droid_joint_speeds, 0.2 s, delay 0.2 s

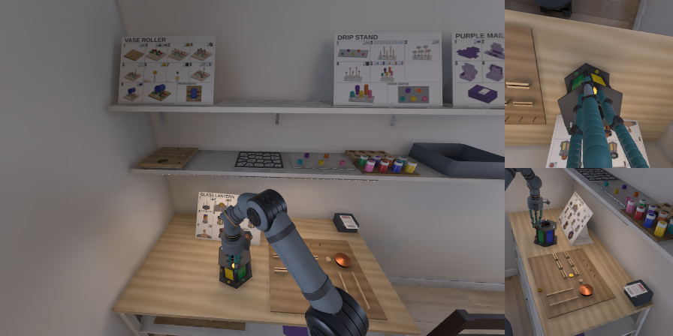R joints 2 -46 46 94 -12 46 163, 509 278 154, 0 0 -100, -75 66 0, 34. Torso joints 855. Base. Camera 31 173 918, 88 5 -47, 5 -100 0

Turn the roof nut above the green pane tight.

[0.04, -0.05, 0.01, -0.02, -0.01, 0.02, -2.09, 0.77, 0.000, 0.000, 0.000, 0.00]
